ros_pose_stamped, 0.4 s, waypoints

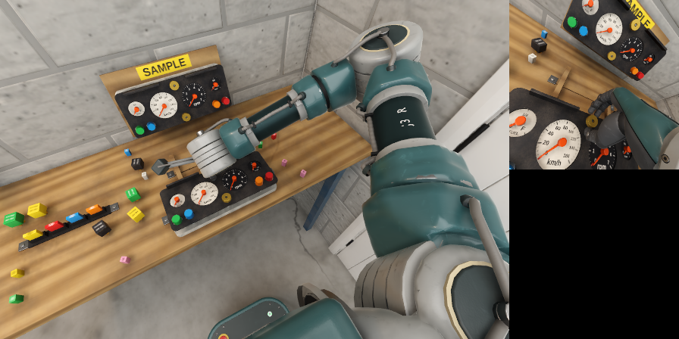R 492 -77 67, -1 -1 -100, 99 -15 0, 27, tips 14 26 124, 24 68 125, 6 69 126, -10 43 56, -22 42 51. Base. Camera 119 -34 585, 51 -24 -82, -43 -90 0
pose: {position: {x: 0.4918, y: -0.0768, z: 0.0665}, orientation: {x: 0.759, y: 0.651, z: -0.005, w: 0.001}}
gripper: {position: 0.0268}
thumb: {thumb_x: 0.0144, thumb_y: 0.0262, thumb_z: 0.1240}
index: {index_x: 0.0241, index_y: 0.0675, index_z: 0.1253}
middle: {middle_x: 0.0059, middle_y: 0.0686, middle_z: 0.1259}
ring: {ring_x: -0.0099, ring_y: 0.0428, ring_z: 0.0558}
little: {little_x: -0.0218, little_y: 0.0420, little_z: 0.0508}
base: {forward: 0.0000, left: 0.0000, turn_left: 0.000}

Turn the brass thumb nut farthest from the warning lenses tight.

pose: {position: {x: 0.4912, y: -0.0781, z: 0.0669}, orientation: {x: 0.433, y: 0.901, z: -0.003, w: -0.001}}
gripper: {position: 0.0286}
thumb: {thumb_x: 0.0145, thumb_y: 0.0249, thumb_z: 0.1240}
index: {index_x: 0.0240, index_y: 0.0678, index_z: 0.1253}
middle: {middle_x: 0.0059, middle_y: 0.0690, middle_z: 0.1249}
ring: {ring_x: -0.0098, ring_y: 0.0408, ring_z: 0.0632}
little: {little_x: -0.0219, little_y: 0.0403, little_z: 0.0561}
base: {forward: 0.0001, left: -0.0001, turn_left: 0.000}
